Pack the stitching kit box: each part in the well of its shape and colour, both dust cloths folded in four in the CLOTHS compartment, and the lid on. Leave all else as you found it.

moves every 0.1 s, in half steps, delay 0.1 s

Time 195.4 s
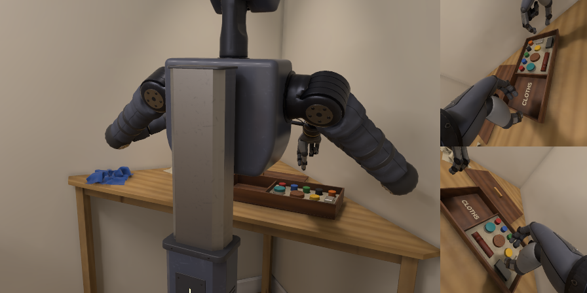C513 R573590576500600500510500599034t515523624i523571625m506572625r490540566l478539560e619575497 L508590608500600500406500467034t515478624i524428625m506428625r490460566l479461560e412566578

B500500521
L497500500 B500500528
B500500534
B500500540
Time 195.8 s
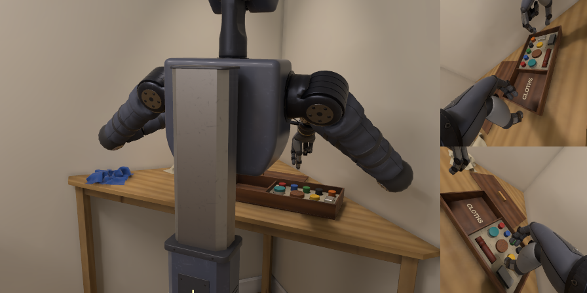C513 R566590581500600500503500600034t515523624i523571625m506572625r490540566l478539560e618575507 L499590608500600500408500460034t515478624i524428625m506428625r490460566l479461560e404566570

B500500546
R499500502 B500500552
B500500557
L497500500 B500500562
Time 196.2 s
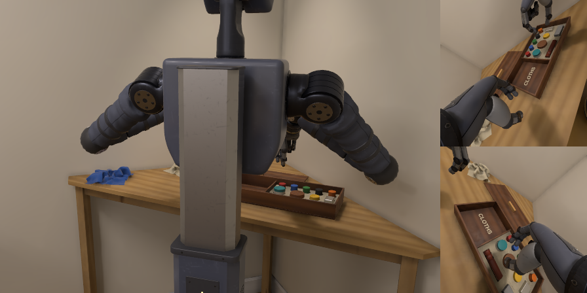C513 R552590590500600500488500599034t515523624i523571625m506572625r490540566l478539560e613575525 L481590606500600500415500447034t515478624i524428625m506428625r490460566l479461560e393566554

R498500499 B500500566
B500500570
B500500573
B500500577
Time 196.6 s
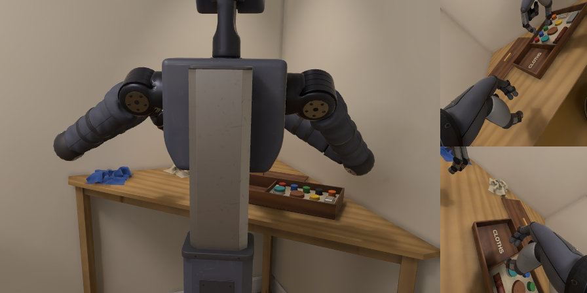C513 R529590598500600500468500595034t515523624i523571625m506572625r490540566l478539560e602575548 L456590599500600500428500431034t515478624i524428625m506428625r490460566l479461560e381566529

B500500579
B500500581
B500500582
B500500583
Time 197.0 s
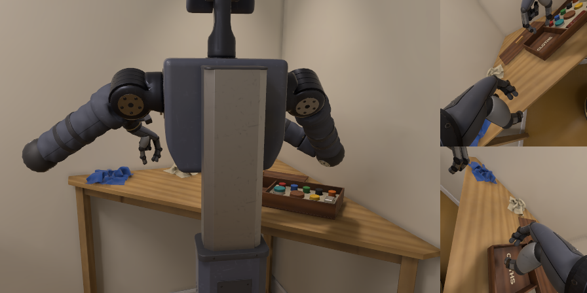C513 R505590601500600500449500586034t515523624i523571625m506572625r490540566l478539560e589575565 L433590587500600500444500417034t515478624i524428625m506428625r490460566l479461560e375566506

B500500584
B500500584
B500500582
B500500580
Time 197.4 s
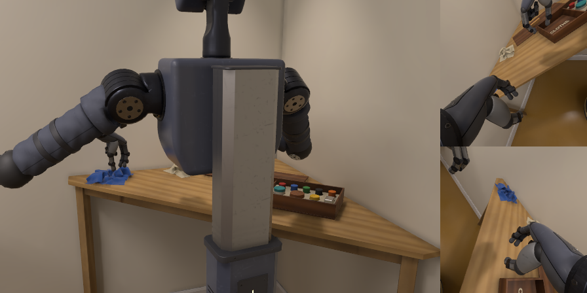C513 R475590598500600500428500570034t515523624i523571625m506572625r490540566l478539560e566575585 L410590567500600500467500406034t515478624i524428625m506428625r490460566l479461560e374566473

B500500578
B500500576
B500500573
B500500569
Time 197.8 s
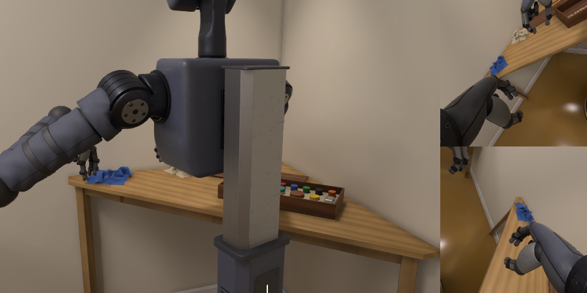C513 R449590589500600500414500551034t515523624i523571625m506572625r490540566l478539560e541575598 L393590542500600500490500400034t515478624i524428625m506428625r490460566l479461560e381566443

B500500565
B500500560
B500500555
B500500550
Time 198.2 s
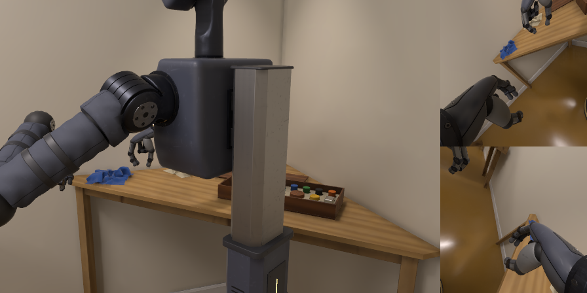C513 R430590576500600500405500532034t515523624i523571625m506572625r490540566l478539560e518575603 L384590519500600500511500401034t515478624i524428625m506428625r490460566l479461560e392566420

B500500544
L502500501 B500500538
R502500501 B500500531
B500500525
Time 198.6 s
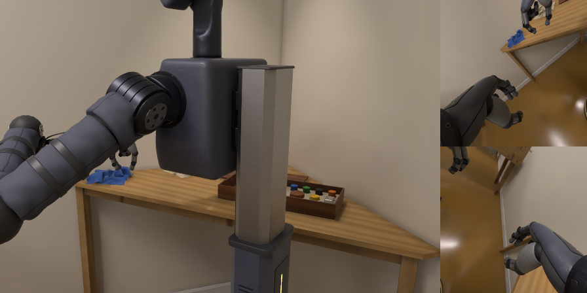C513 R417590564500600500402500518034t515523624i523571625m506572625r490540566l478539560e499575604 L381590501500600500526500403034t515478624i524428625m506428625r490460566l479461560e404566403

B500500518
L500498503 B500500512
R502500501
B504500501
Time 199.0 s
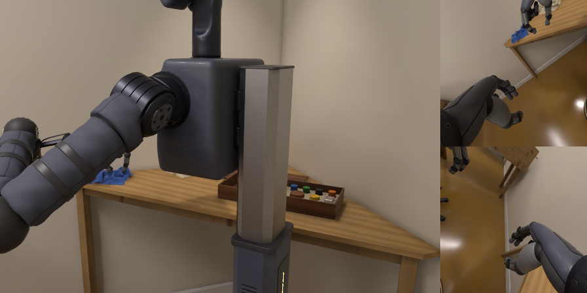C513 R413590560500600500401500513034t515523624i523571625m506572625r490540566l478539560e494575604 L380590496500600500530500405034t515478624i524428625m506428625r490460566l479461560e407566400

B513500499
R498500503 B524500499
B533500500
B542500500
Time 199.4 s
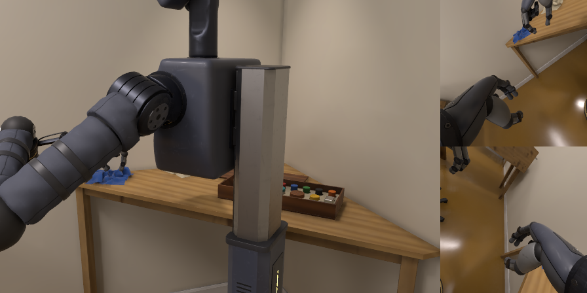C513 R408589563500600500401499513034t515523624i523571625m506572625r490540566l478539560e486575609 L375589499500600500530500405034t515478624i524428625m506428625r490460566l479461560e399566404

B549500500
B556500500
B561500500
B565500500
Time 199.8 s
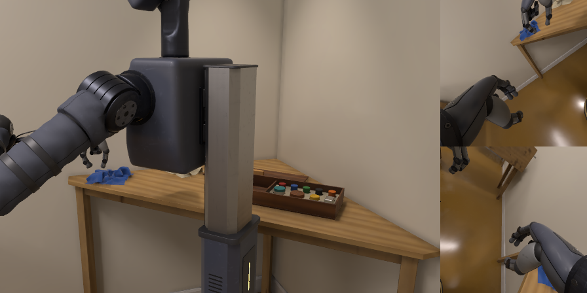C513 R387589574500600500401500513034t515523624i523571625m506572625r490540566l478539560e465575620 L354590509500600500530500405034t515478624i524428625m506428625r490460566l479461560e378566415

R497502500 B566500501
B567500501
B566500500
B563500500
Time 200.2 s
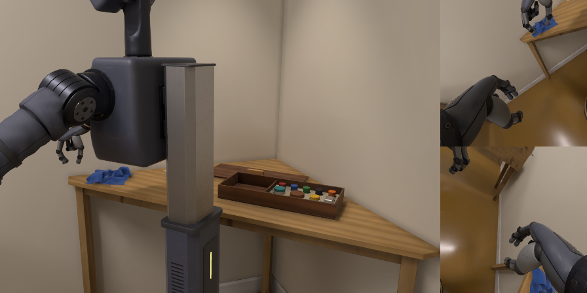C513 R364590586500600500401500513034t515523624i523571625m506572625r490540566l478539560e445575630 L331590521500600500531500405034t515478624i524428625m506428625r490460566l479461560e358566425

B559500500
B553500501
B546500501
B538500500
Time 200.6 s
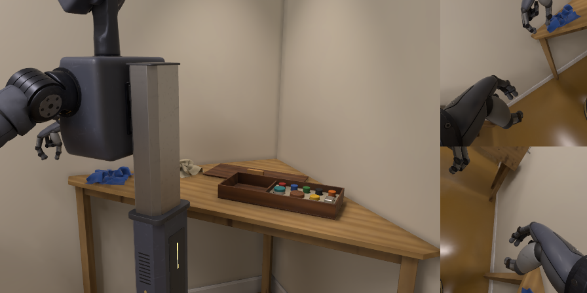C513 R341590598500600500401500513034t515523624i523571625m506572625r490540566l478539560e422575642 L308590534501600500531500405034t515478624i524428625m506428625r490460566l479461560e335566437

B529500500
B520500500
B510500500
B502500498
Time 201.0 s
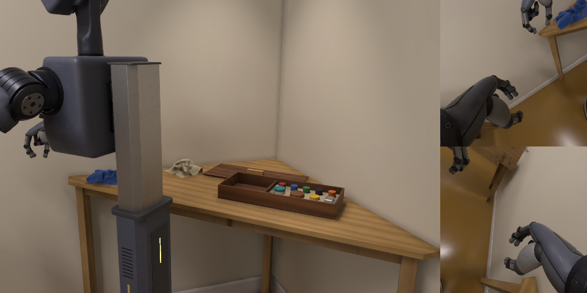C513 R329590604500600500401500513034t515523624i523571625m506572625r490540566l478539560e410575648 L295590540501600500531500405034t515478624i524428625m506428625r490460566l479461560e323566444

B499500492
B499500485
B500500477
L498502503 B500500471
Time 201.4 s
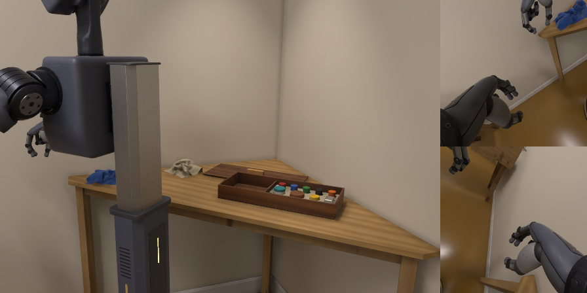C513 R331590606500600500401500515034t515523624i523571625m506572625r490540566l478539560e412575649 L296590542500600500528500404034t515478624i524428625m506428625r490460566l479461560e321566446

R500500503 B500500464
L502500501 B500500458
B500500452
B500500447
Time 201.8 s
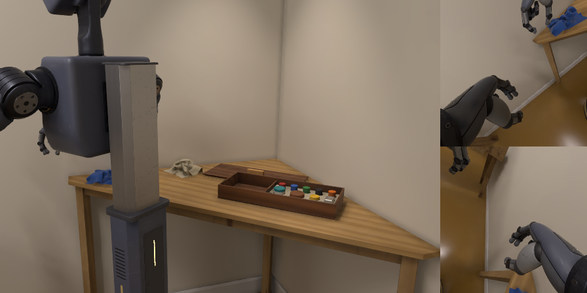C513 R339590615500600500403500525034t515523624i523571625m506572625r490540566l478539560e425575649 L297590555500600500518500402034t515478624i524428625m506428625r490460566l479461560e312566457

B500500441
B500500436
R502500501 L502498501 B500500432
B500500429
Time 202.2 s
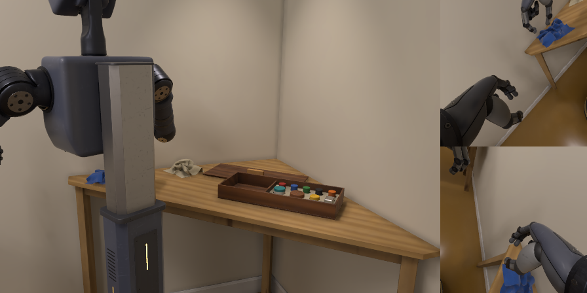C513 R355590628500600500409500542034t515523624i523571625m506572625r490540566l478539560e445575646 L304590576500600500500500400034t515478624i524428625m506428625r490460566l479461560e301566477

B500500425
L502500501 B500500422
B500500420
B500500418
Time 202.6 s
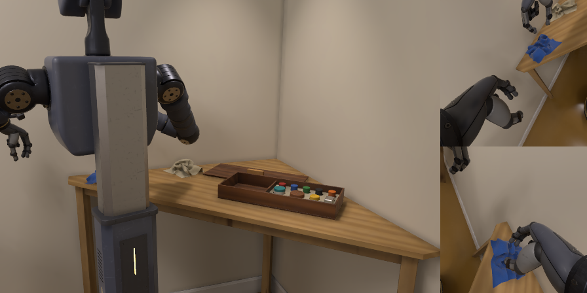C513 R379590639500600500421500561034t515523624i523571625m506572625r490540566l478539560e471575636 L317590601500600500478500403034t515478624i524428625m506428625r490460566l479461560e291566505

B500500417
B500500417
R501500498 B500500417
B500500417
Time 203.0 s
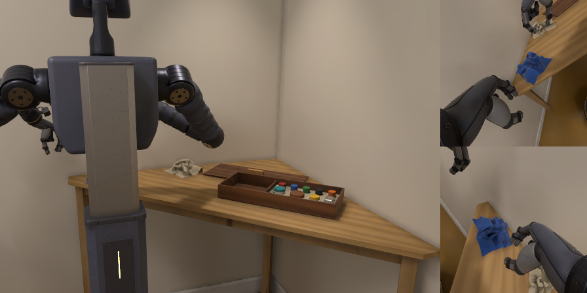C513 R407590645500600500439500579034t515523624i523571625m506572625r490540566l478539560e496575619 L338590624500600500454500411034t515478624i524428625m506428625r490460566l479461560e289566537

B500500419
B500500421
B500500424
B500500427
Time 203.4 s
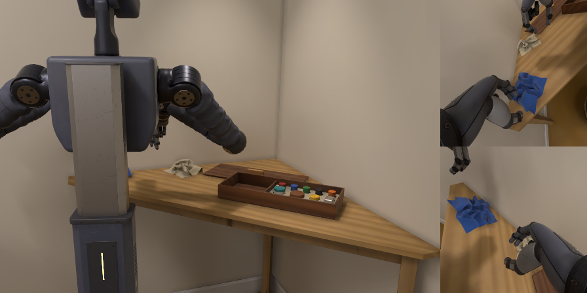C513 R439590644500600500463500593034t515523624i523571625m506572625r490540566l478539560e519575591 L367590642500600500431500427034t515478624i524428625m506428625r490460566l479461560e297566576

B500500431
B500500435
L498500499 B500500439
B500500444
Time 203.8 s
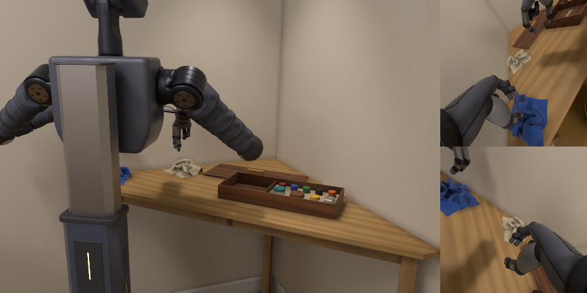C513 R462590636500600500483500599034t515523624i523571625m506572625r490540566l478539560e529575569 L391590650500600500418500443034t515478624i524428625m506428625r490460566l479461560e308566599

B500500450
B500500457
R499500502 B500500463
B500500469
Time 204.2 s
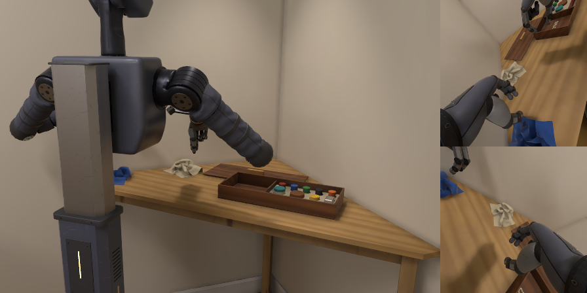C513 R476590629500600500497500600034t515523624i523571625m506572625r490540566l478539560e532575556 L407590652500600500411500455034t515478624i524428625m506428625r490460566l479461560e316566610

L497500500 B500500475
B500500482
R497498500 B500500489
hold
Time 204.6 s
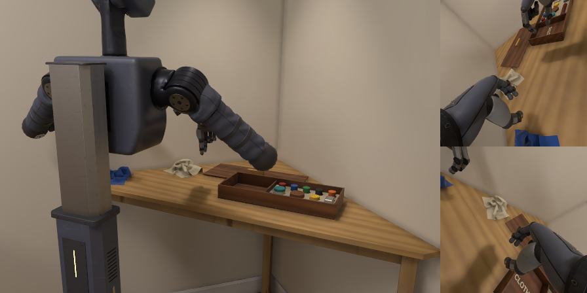C513 R483590625500600500505500600034t515523624i523571625m506572625r490540566l478539560e534575547 L416590653500600500407500462034t515478624i524428625m506428625r490460566l479461560e323566618

hold
R499500502 B500500500
R497502505
R495506511
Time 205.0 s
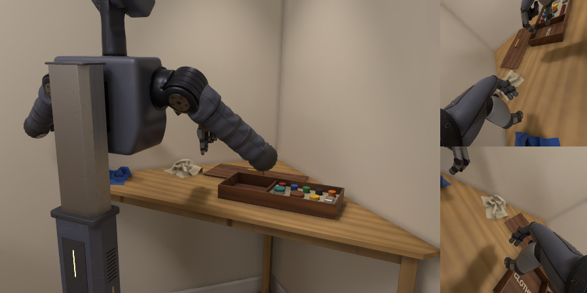C513 R484590624500600500506500600034t515523624i523571625m506572625r490540566l478539560e534575547 L417590653500600500407500463034t515478624i524428625m506428625r490460566l479461560e323566619

R487512522500502500500
R479518536500504500500
R475522546500504500500
R472524549500504500500
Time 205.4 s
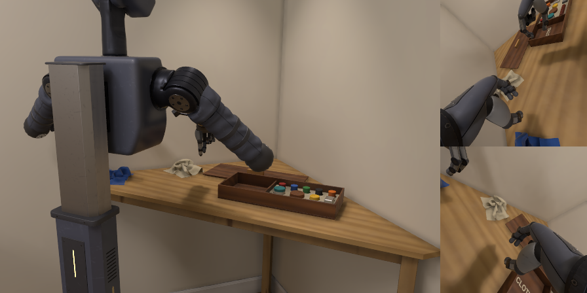C513 R481592629500600500507500600034t515523624i523571625m506572625r490540566l478539560e530577551 L417590653500600500407500463034t515478624i524428625m506428625r490460566l479461560e323566619

R470526550500506500500m500499500
R470526550
R471526551503504500500
R471526551503506500500
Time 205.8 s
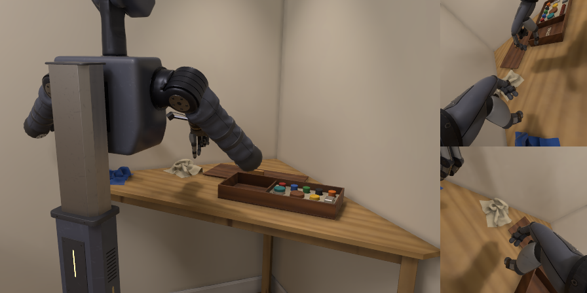C513 R474599642500600499511501599033t515523624i523571625m506571625r490540566l478539560e520580562 L417590653500600500407500463034t515478624i524428625m506428625r490460566l479461560e323566619

R471526551500506500500t500504500i500498500m500498500r500500499l501500499
R470526550500504500500t500499500i500501500m500499500r499500500l501500500
R470524552503504500500t500499500i501500500m500501500
R471524551503506500500t500499500m500501500r500500501
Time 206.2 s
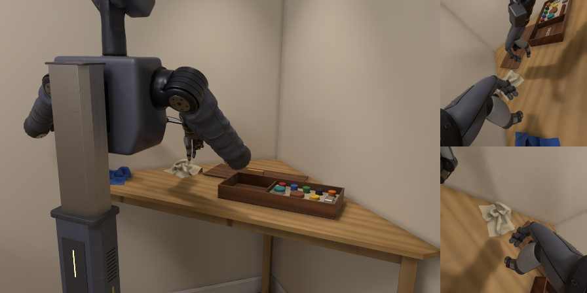C513 R467605653500600499514501599032t515524624i523571625m506570625r490540566l479539559e511580570 L417590653500600500407500463034t515478624i524428625m506428625r490460566l479461560e323566619

R471528548i500499500
R473532545500504500500
R478536541500504500500
R483542534
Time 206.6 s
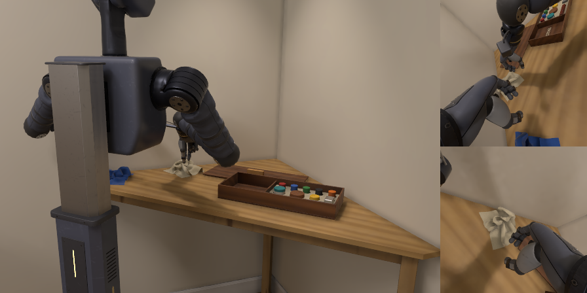C513 R461611664500600499518501598032t515523624i524570625m506571625r490540566l479539560e502580576 L417590653500600500407500463034t515478624i524428625m506428625r490460566l479461560e323566619

R490544525e481500509
R494542515e488502503
R496532509e492504501
R497520505
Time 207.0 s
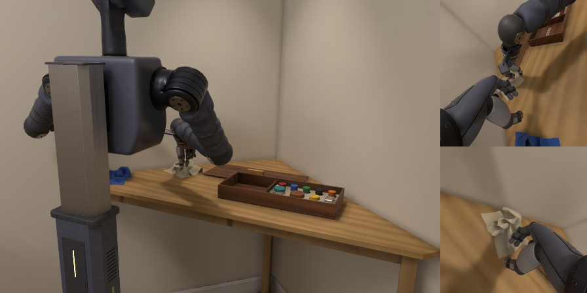C513 R459621669500600499518501598032t515523624i524570625m506571625r490540566l479539560e499580577 L417590653500600500407500463034t515478624i524428625m506428625r490460566l479461560e323566619

R500508503
R500502500
hold
hold
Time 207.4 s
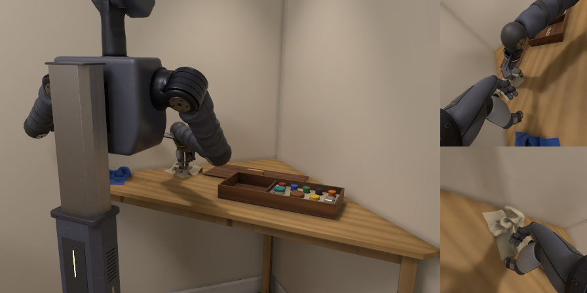C513 R459623670500600500518500598032t515523624i524570625m506571625r490540566l479539560e498580577 L417590653500600500407500463034t515478624i524428625m506428625r490460566l479461560e323566619

hold
R500500500500498500500
R500500500500496500500
R500502500500490500500t500504500i500498500m500497500r500500499l500500499
R497504500502486501500t500501500i500499500m500499500l500499500
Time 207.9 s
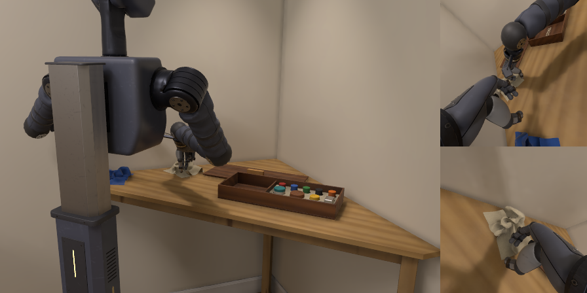C513 R459623669500600500516500599032t515523624i524570625m506571625r490540566l479539560e499580577 L417590653500600500407500463034t515478624i524428625m506428625r490460566l479461560e323566619

R497506500502482501500t500504499i500498499m500497499l500500499
R497506498500480500500t500499500i500501500m500499500l500500501
R498506499500480500500i500500501m500500501r500500501
R497506500500480500500t500497501i500502501m500501501
